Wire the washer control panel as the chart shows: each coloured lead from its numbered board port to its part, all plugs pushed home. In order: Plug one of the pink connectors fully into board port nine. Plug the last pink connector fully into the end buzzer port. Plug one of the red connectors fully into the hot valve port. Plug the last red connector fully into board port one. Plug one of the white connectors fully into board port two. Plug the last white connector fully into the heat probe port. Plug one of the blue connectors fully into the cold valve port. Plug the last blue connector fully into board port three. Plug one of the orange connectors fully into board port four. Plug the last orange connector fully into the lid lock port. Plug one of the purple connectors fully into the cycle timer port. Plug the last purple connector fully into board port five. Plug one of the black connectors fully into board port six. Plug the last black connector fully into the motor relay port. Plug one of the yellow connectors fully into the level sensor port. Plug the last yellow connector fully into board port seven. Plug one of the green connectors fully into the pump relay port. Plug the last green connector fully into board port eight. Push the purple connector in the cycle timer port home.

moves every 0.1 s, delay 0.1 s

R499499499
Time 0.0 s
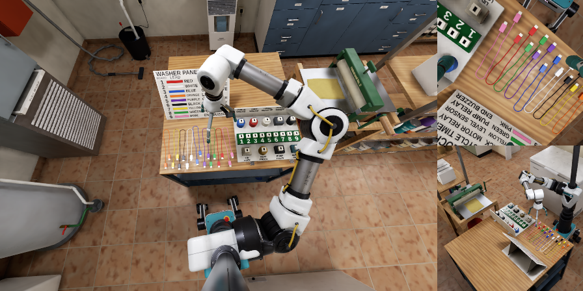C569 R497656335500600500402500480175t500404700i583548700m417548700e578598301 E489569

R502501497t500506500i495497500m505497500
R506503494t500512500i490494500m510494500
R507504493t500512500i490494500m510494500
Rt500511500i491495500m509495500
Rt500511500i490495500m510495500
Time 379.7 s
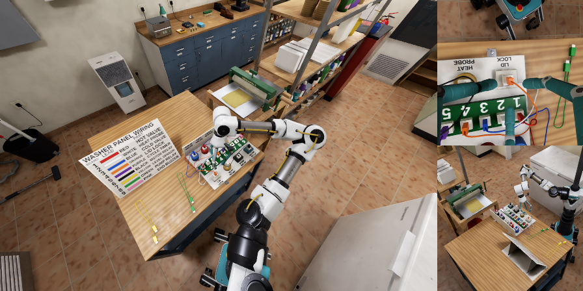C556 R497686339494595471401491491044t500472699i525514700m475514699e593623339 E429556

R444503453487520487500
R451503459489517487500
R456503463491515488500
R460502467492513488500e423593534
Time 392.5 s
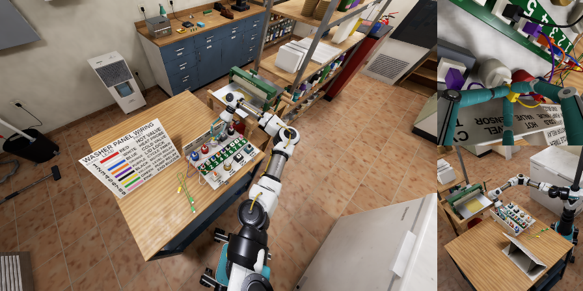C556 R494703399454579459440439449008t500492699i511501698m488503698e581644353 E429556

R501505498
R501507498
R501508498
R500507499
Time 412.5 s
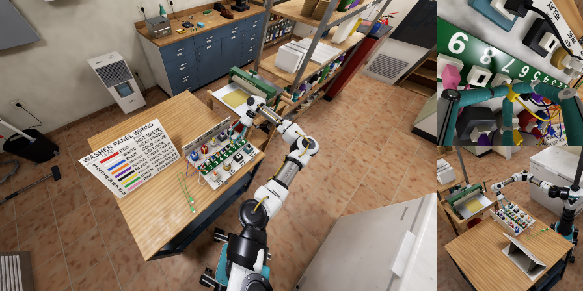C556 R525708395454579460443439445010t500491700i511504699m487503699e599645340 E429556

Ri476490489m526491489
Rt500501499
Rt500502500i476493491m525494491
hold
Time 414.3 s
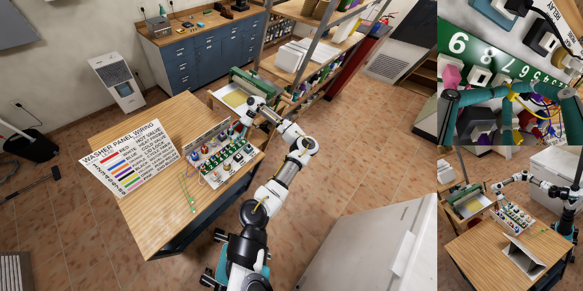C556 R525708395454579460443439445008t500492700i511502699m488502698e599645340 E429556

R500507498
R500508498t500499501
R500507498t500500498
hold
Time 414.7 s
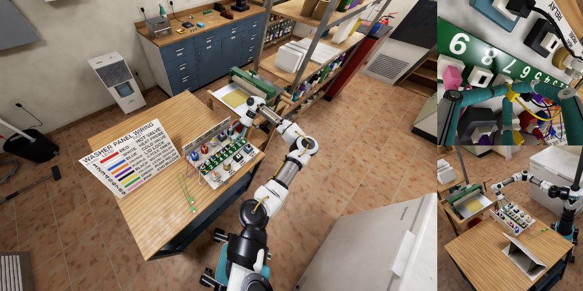C556 R525709395454579460443439445009t500491701i511503699m488502698e599645341 E429556

hold
R500504499t500501499
R500501499t500502499
R501500499t500503499
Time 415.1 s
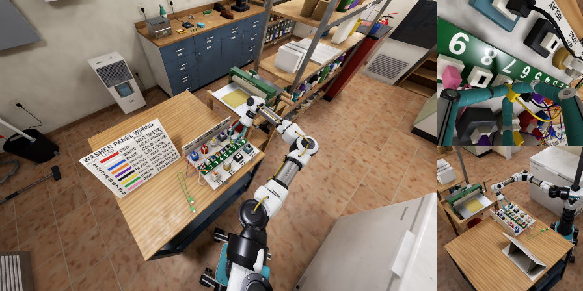C556 R525709396454579460443439445009t500491699i511503699m488502698e599646341 E429556

hold
Rt500502500
hold
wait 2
Rt500487499i513508500m488507500
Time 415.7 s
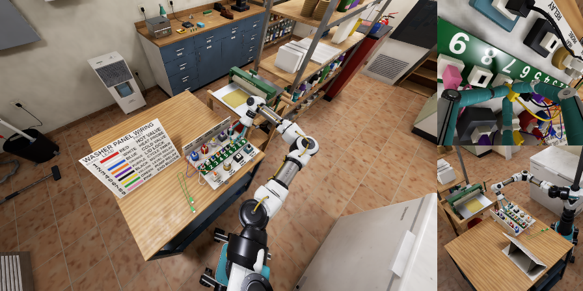C556 R525709395454579460443439445008t500492700i511503699m488502698e599645341 E429556

Rt500489498i513507499m487507499
Rt500489498i512507498m488507498
Rt500493501i505504500m494504500
Rt500497502i497501501m503501502
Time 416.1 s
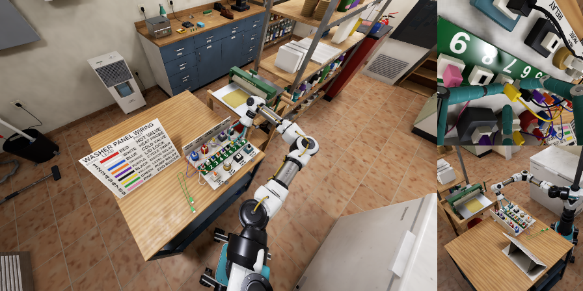C556 R525709395454580460443439445033t500482697i523510697m477509696e599645340 E429556

Rt500499502i495499502m505500503
Ri495498502m506500502
Ri497499501
hold
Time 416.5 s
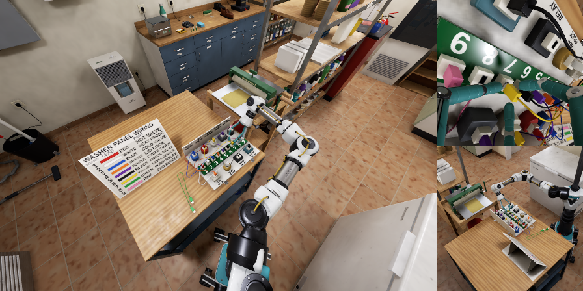C556 R525709395455580460442440445028t500480699i519510700m481510699e599645340 E429556

Ri499500500
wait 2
R500495498503500497500
R500491498506500493500
R499487497510500488500
R497485495514501483500
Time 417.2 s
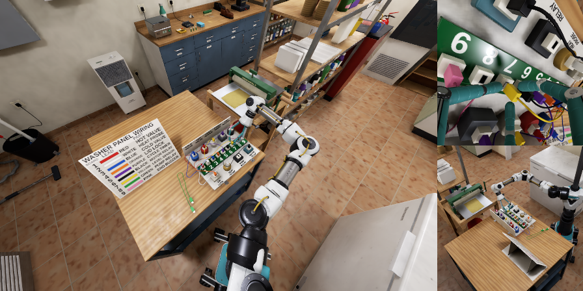C556 R525709395457582462441442443027t500480699i518510700m482510699e599644339 E429556

R494484493520502477500
R492485492525502471500
R492487492525502471500
R492490493522501475500e491482503
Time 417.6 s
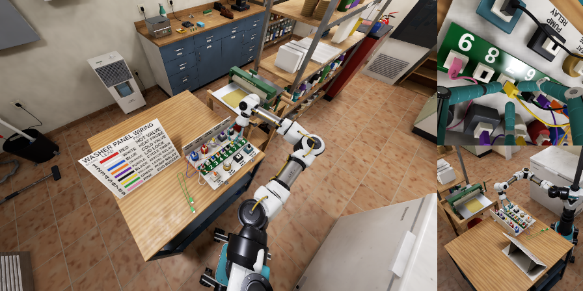C556 R525705395477595479430469436028t500480699i518510700m482510699e600637336 E429556

R495494495514501484500
hold
hold
hold
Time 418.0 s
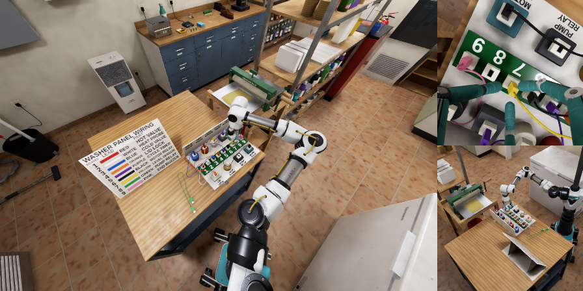C556 R525703395498600498425498434028t500480699i518510700m482510699e599632337 E429556

hold
Ri496498501m504498501
hold
Ri495498500m505498500
Ri494497499m506497499
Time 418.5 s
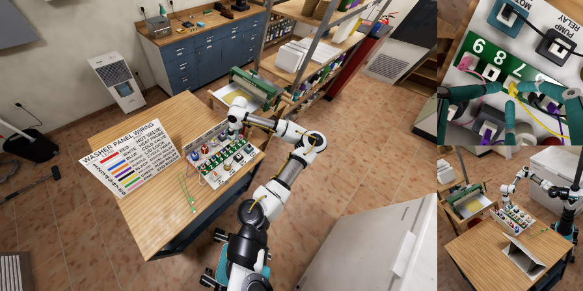C556 R525703395499600499425498434024t500480699i515508700m485509700e599632337 E429556

Ri494497499m506496499
hold
hold
hold
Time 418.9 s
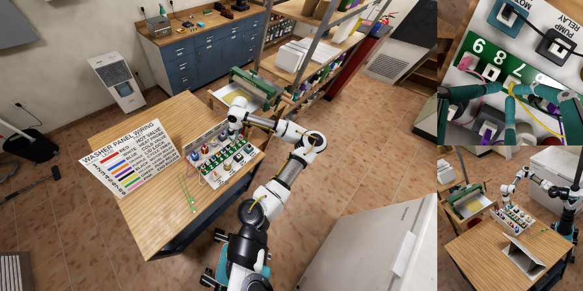C556 R525703395499600499425498434013t500480699i508505699m492504699e599632337 E429556

hold
R499499498
R499501497
R499503497
R500505498
R501507499
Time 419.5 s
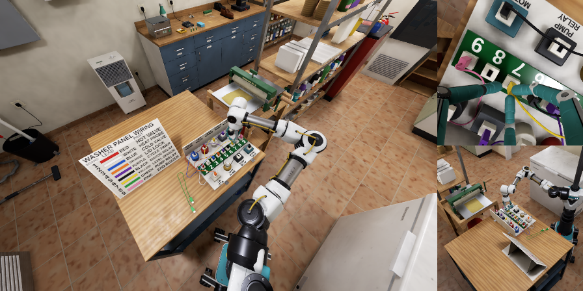C556 R525704394499600499425498434013t500480699i508505699m492504699e599632337 E429556

R502510500
R503513500i499500501m501501501
R503516501m502502501
R502516500i501501502m503503502
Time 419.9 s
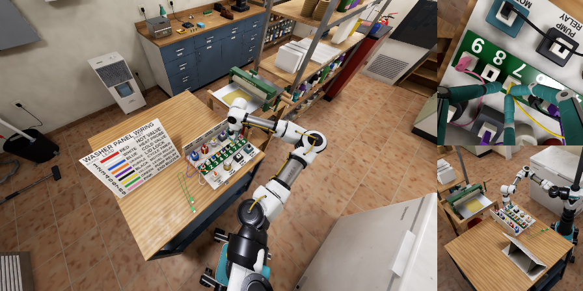C556 R525705396498600499425498434010t500480699i506502698m494502698e599632338 E429556

Rm503504501
R501507499
R500502499
R500501499
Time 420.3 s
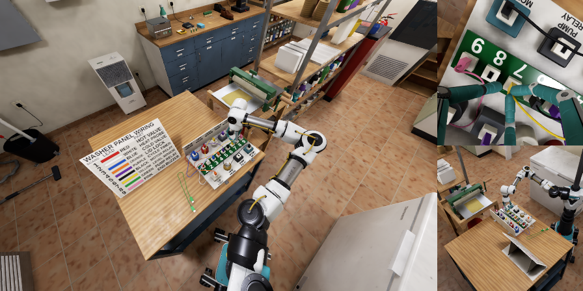C556 R525706396498600499425498434010t500480699i507503698m494503698e599633339 E429556

hold
Rm496501502
Rm493501502
Rm491502503
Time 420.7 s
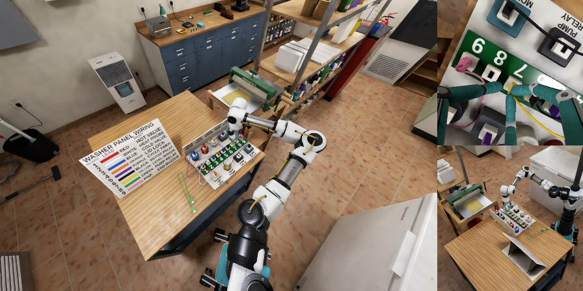C556 R525706396499600499425498434010t500480699i507504699m494504699e599632338 E429556

R501502498m490502503
R501496498i513508500m488508500
R501486499t500494500i521512500m481512500
R496471494500501500500t500492500i524514499m478514499
R490454485499503501500i509505500m491505500
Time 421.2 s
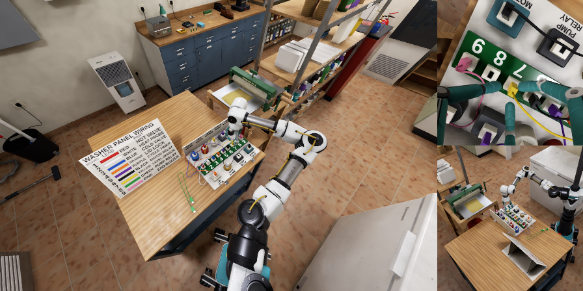C556 R526704395499600498425498434036t500476699i522512699m478512699e599632337 E429556

R480446471497509502500i500500501m500500501e496499504
R470447457494516504500
R461459446490524504500i497498500m503498500
R456475439485532503500
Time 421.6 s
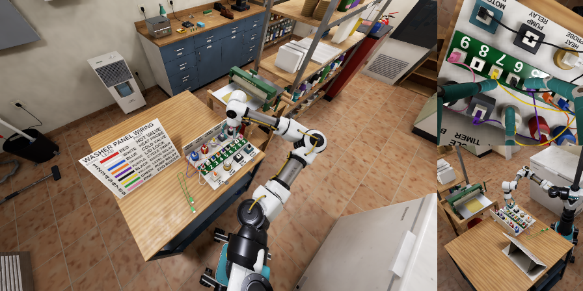C556 R519689386496600496419494442045t500472699i526515700m474515700e598631337 E429556

R453490437480537500500
R452500437477540496500
R452504438476540491500
R452506439476539486500
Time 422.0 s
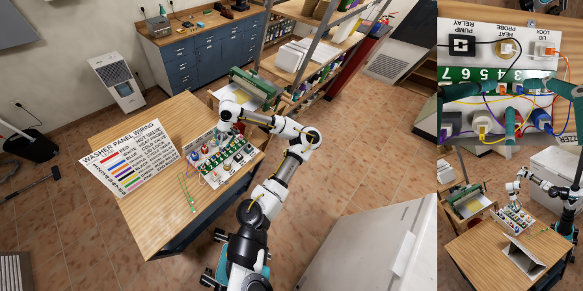C556 R504685365492597479403487480044t500472699i525514699m475514699e593629341 E429556

R452506440477538480500e455513534
R453507441479536475500e447524538
R453507442481534471500e436540542
R454507443484531467500
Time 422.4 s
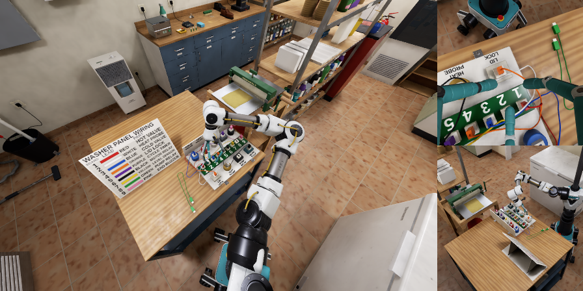C556 R489687345499591458403509521044t500472699i525514699m475514699e580632351 E429556

R456506446488528466500
R460506451492524466500e416579527
R464506455495521467500e421562516
R464510454499519466500e424539508
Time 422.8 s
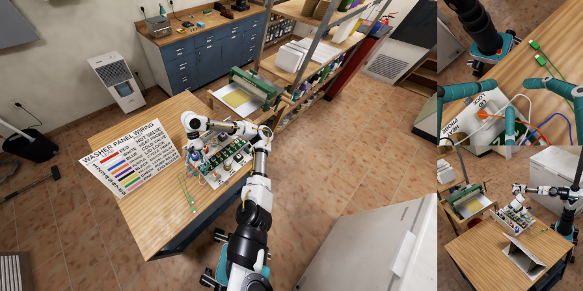C556 R477689328516581444423546545044t500472699i525514699m475514699e556654363 E429556

R462516451502518465500e426524503
R464529455503514469500e436519499
R470540461503510476500
R479549471503506486500
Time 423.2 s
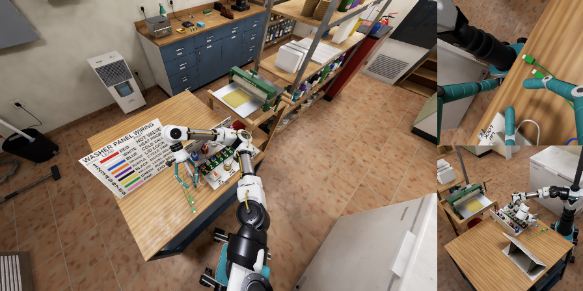C556 R467695313534573441453568556044t500472699i525514699m475514699e532665365 E429556

R486552479
R490549484
R493543488
R496530491
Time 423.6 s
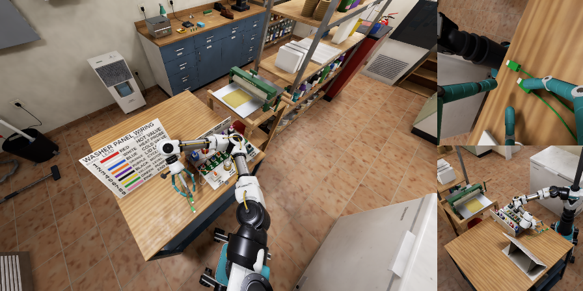C556 R462710307539571441462571559044t500472699i525514699m475514699e524671363 E429556

hold
R500506497
hold
hold
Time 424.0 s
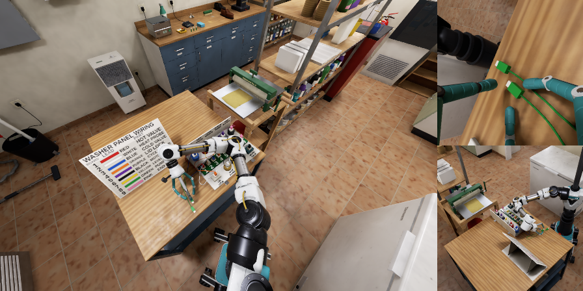C556 R461717305539571441462571559044t500472699i525514699m475514699e523674363 E429556

hold
R501501498t500504500i497498500m504498500
R502504497500501500500t500505500i496498500
R503507495m504498500
R504510494t500505500i496498500m504498500
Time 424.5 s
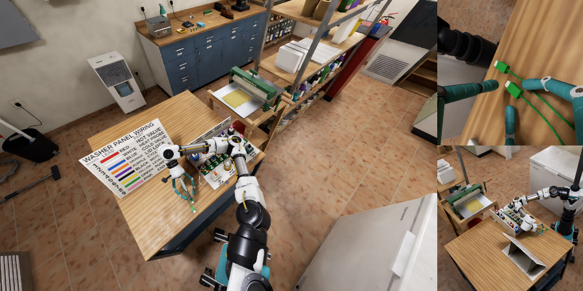C556 R461717305538571441462571560037t500475699i522513699m478512699e524674363 E429556

R503511495t500505500i496498500m504498500
R502510496m504498500
R501507498t500505500i496498500m504498500
Rt500504500m504498500
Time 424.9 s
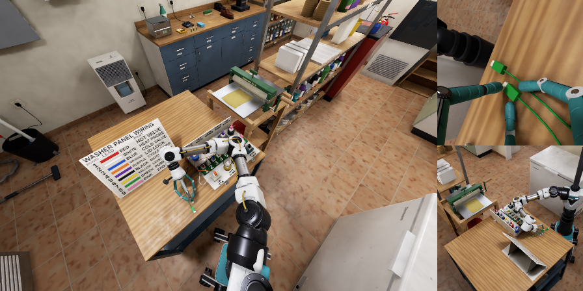C556 R462721304538571440462571560026t500481699i518509699m483510699e525675363 E429556

Rt500504500i497500501m504499500
R501502498t500504500i496501501m504500500
Rt500504500m504500501
Rt500504500i496501501m504500501
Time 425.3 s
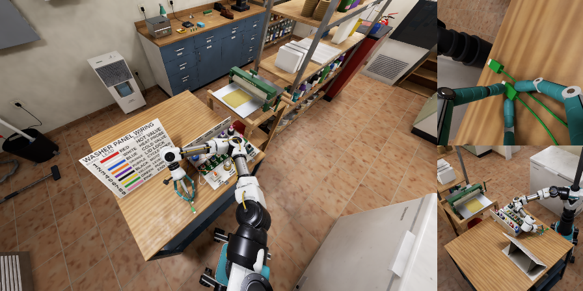C556 R462722304538571440462571560016t500486699i515505699m487506699e525676363 E429556

Rt500504500i500504500m499502500
Rt500504500i500504500m499503500
R502501498t500504500
Rt500501499i497503500m503500499
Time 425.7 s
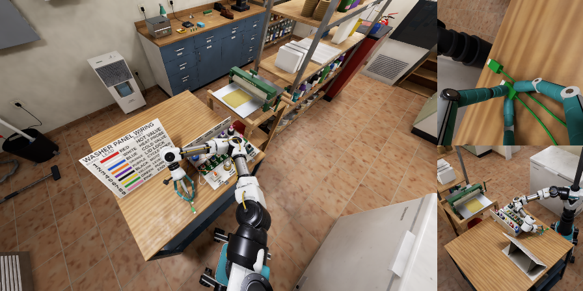C556 R461722304538571440462571560012t500492699i514504698m488505699e525676363 E429556

Rt500507497i490498498m511496497
Rt500512495i483494495m517492494
Rt500514494i480493493m519491492
Rt500513495
hold
